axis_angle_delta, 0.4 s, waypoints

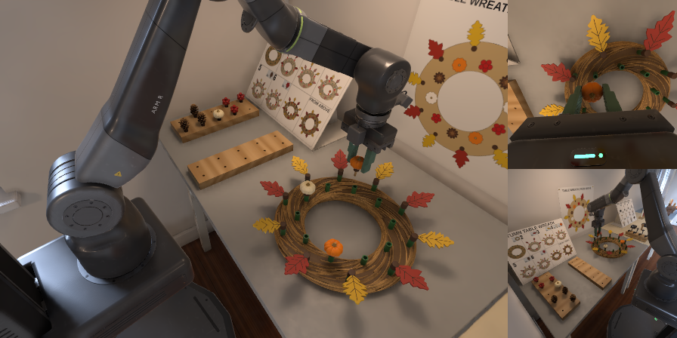R 606 -231 128, 0 1 -100, -16 -99 -1, 35. Base. Camera 71 -503 618, 46 58 -67, 77 -64 -3

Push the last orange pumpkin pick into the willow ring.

position: 0.0 -0.8 -2.2; rotation: -0.96 -0.29 -0.01 0.3; gripper: 0.0
base: 0.0 0.0 0.0
